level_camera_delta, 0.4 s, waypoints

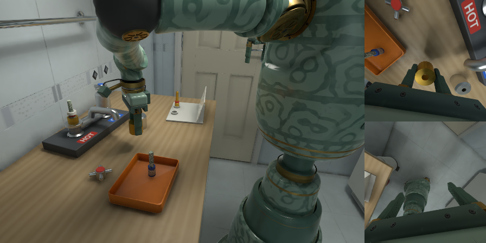R 361 206 1094, 0 100 0, 81 0 58, 110. L -132 332 605, 0 100 -1, -44 1 90, 41. Base. Camera 409, 2 45 89, 100 -3 0

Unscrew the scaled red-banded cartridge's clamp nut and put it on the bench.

R500500500 L511557499500517500490
